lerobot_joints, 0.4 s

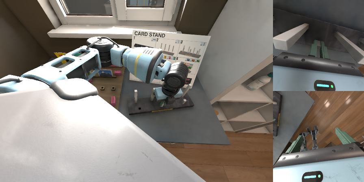R joints 141 62 -78 126 -64 107 -111, 375 -270 286, 1 1 -100, -1 -100 -1, 110. L joints 112 27 -91 107 81 -88 126, 460 78 45, -1 0 -100, 72 -69 -1, 11. Torso joints 350. Base. Head 38 54. Camera 191 45 481, 46 36 -81, 61 -79 0
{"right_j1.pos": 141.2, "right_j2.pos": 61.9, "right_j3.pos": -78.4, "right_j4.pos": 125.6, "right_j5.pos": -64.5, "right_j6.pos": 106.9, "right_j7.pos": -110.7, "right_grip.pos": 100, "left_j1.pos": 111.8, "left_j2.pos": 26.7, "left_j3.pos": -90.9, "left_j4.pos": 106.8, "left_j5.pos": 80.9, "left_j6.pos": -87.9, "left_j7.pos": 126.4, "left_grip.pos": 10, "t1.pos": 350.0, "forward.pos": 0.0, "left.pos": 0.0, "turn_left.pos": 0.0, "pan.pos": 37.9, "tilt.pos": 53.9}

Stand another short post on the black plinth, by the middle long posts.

{"right_j1.pos": 141.2, "right_j2.pos": 61.8, "right_j3.pos": -78.4, "right_j4.pos": 125.5, "right_j5.pos": -64.4, "right_j6.pos": 107.0, "right_j7.pos": -110.7, "right_grip.pos": 100, "left_j1.pos": 111.7, "left_j2.pos": 26.9, "left_j3.pos": -91.0, "left_j4.pos": 107.1, "left_j5.pos": 80.6, "left_j6.pos": -87.4, "left_j7.pos": 126.5, "left_grip.pos": 25, "t1.pos": 349.9, "forward.pos": -0.1, "left.pos": -0.1, "turn_left.pos": 0.0, "pan.pos": 37.9, "tilt.pos": 53.9}
